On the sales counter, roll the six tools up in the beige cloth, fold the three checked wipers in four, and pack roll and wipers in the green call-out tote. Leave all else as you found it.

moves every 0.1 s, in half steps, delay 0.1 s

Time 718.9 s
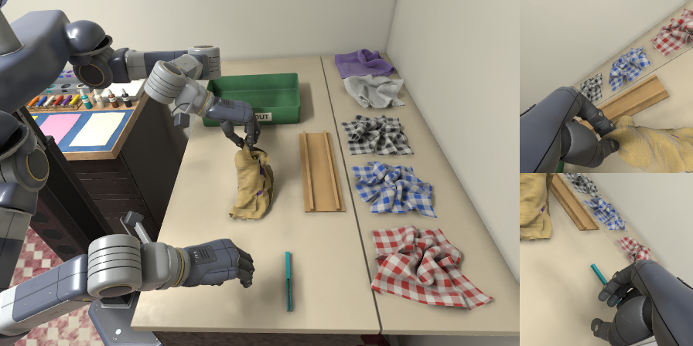C544 R475642326515599508588483545025t515527625i521566626m504566626r488567622l472569609e377628293 L485625403521598502403521491000t515463625i522450626m508449626r487453622l473451609e452604475

L499516524500500504500
L499514522498502504500
L501514522498502504500
L499514524500502504500
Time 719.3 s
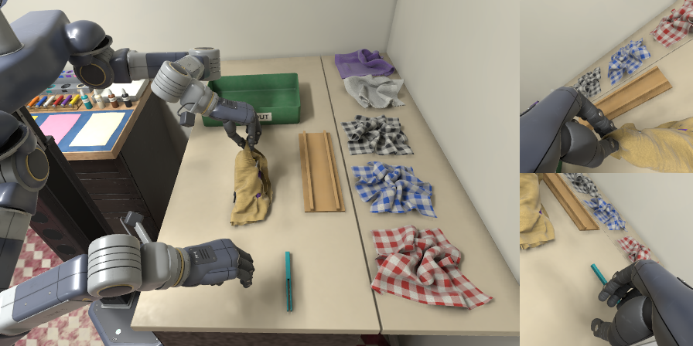C544 R475642326515599508588483545025t515527625i521566626m504566626r488567622l472569609e377628293 L485629407519598501402519492000t515463625i522450626m508449626r487453622l473451609e451607479

L499516524e495504526
L499516522500502502500e493508526
L499512522500502504500e493510524
L499514524500500504500
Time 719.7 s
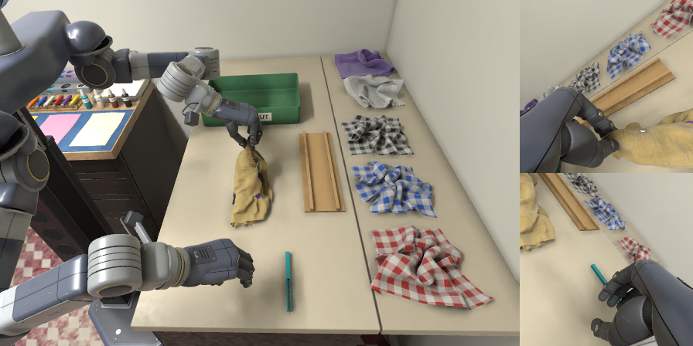C544 R475642326515599508588483545025t515527625i521566626m504566626r488567622l472569609e377629293 L485632412516599501402516493000t515463625i522450626m508449626r487453622l473451609e450609484

L499514524500500504500
L501514522500502504500
L501514522
L499514524500502504500
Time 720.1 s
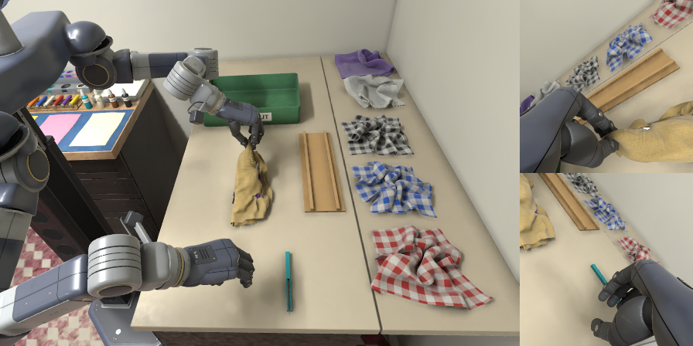C544 R475642326515599508588483545025t515527625i521566626m504566626r488567622l472569609e377629293 L485636417513599501401513494000t515463625i522450626m508449626r487453622l473451609e448611489

L499514524
L499514522498502504500
L499514522
L499512520500500502500
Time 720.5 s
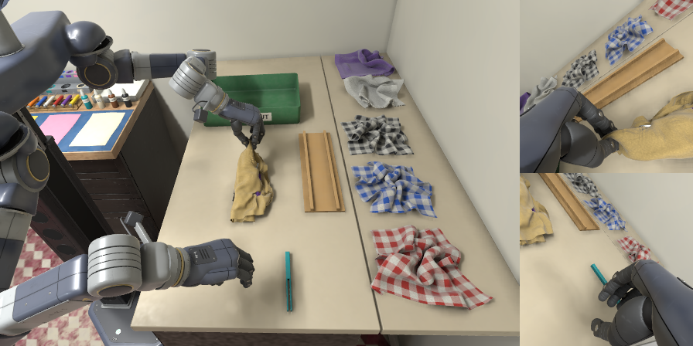C544 R475642326515599508588483545025t515527625i521566626m504566626r488567622l472569609e377629293 L486640422511599500401511495000t515463625i522450626m508449625r487453622l473451609e445615495

L499512518500500502500
L499508514500502502500
L500504510
hold
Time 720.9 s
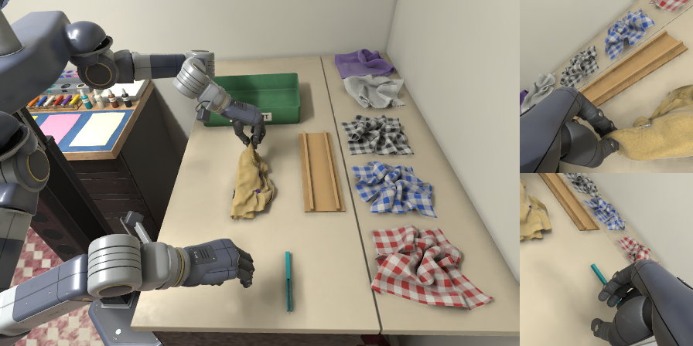C544 R475642326515599508588483545025t515527625i521566626m504566626r488567622l472569609e377629293 L486642424509600500401509496000t515463625i522450626m508449625r487453622l473451609e443617498

hold
hold
hold
Ri500500499
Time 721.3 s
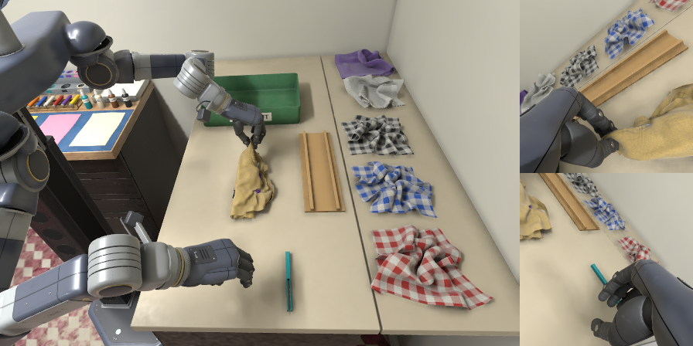C544 R475642326515599508588483545025t515527625i521566626m504566626r488567622l472569609e377629293 L486642425509600500401509496000t515463625i522450626m508449625r487453622l473451609e443617498

Rt507504500i500507500m500502500
Rt532518495i501525500m500512503r499509502l499502500
Rt548537482i503552491m500545502r498527502l497510500
Rt544552466i505561479m500573486r496555493l490534492
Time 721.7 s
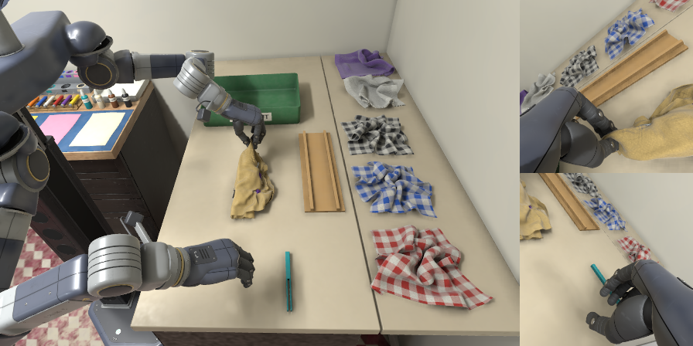C544 R475642326515599508588483545027t534535624i521581627m504573627r487571623l472570609e377629293 L486642425509600500401509496000t515463625i522450626m508449625r487453622l473451609e443617498

Rt516558456i505552472m501570475r496565478l489547481
Rt492545465i503527480r497547478l492537482
Rt491524479i501511490l497520486
Rt494507495i498496504m500501499l499509491
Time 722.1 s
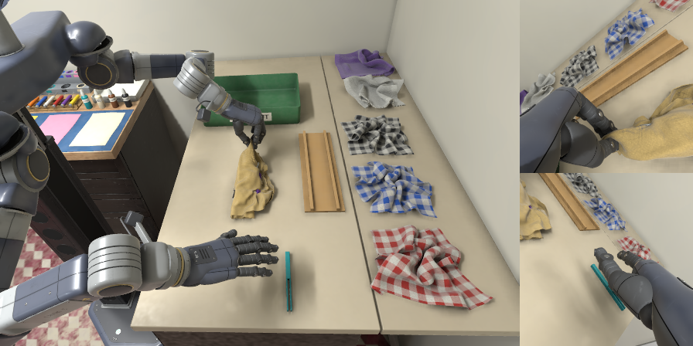C544 R475642326515599508588483545031t560600576i527641600m505650605r483639603l461617591e377629293 L486642425509600500401509496000t515463625i522450626m508449625r487453622l473451609e443617498

Rt498492505i492471521m499476515r501487509l499501498
Rt492477512i490438529m499423515r503446518l503473514
Rt481463511i494419519m501400480r506409493l512432507
Rt469455501i498436506m502423456r506416455l516423478
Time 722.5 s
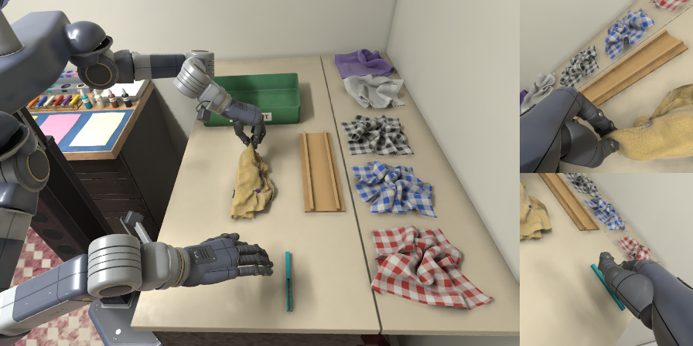C544 R475642326515599508588483545000t554588585i517601625m503601625r485607619l462606598e377629293 L486642425509600500401509496000t515463625i522450626m508449625r487453622l473451609e443617498

Rt472464495m502466458r503453447l512446459
R498498502500500498500t482479493i499490498r501489466l507482466
Rt492491497i500498499m501498493r501500491l504498487
Rt496497497i500497499r500500497l501500495
